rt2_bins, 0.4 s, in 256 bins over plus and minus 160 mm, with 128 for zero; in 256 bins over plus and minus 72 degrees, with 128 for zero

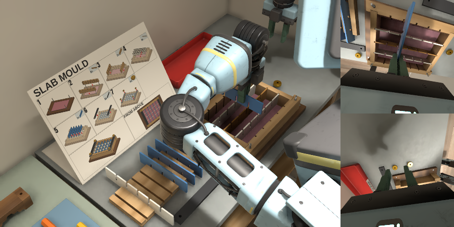R 586 -318 153, -1 0 -100, -99 -14 1, 36. L 467 -20 143, 1 -1 -100, 14 -99 1, 3. Base. Camera -92 717 971, 55 -46 -70, -66 -75 -2

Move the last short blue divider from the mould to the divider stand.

0 128 128 128 128 128 128 172 126 204 124 128 128 128 254 128 128 128
